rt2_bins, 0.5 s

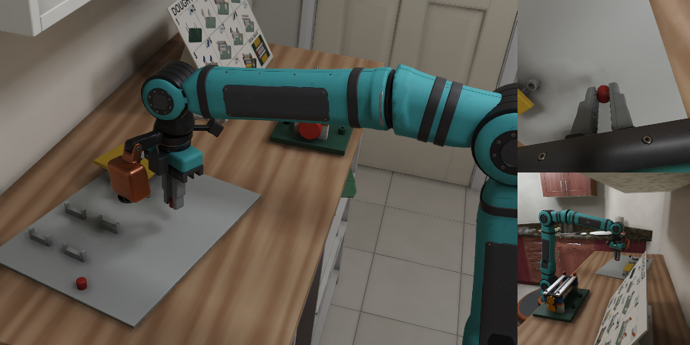R 692 95 64, 0 0 -100, -97 26 0, 15. Camera 91 934 807, 38 -74 -55, -87 -49 6

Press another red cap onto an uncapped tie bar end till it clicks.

0 125 36 155 128 129 126 254
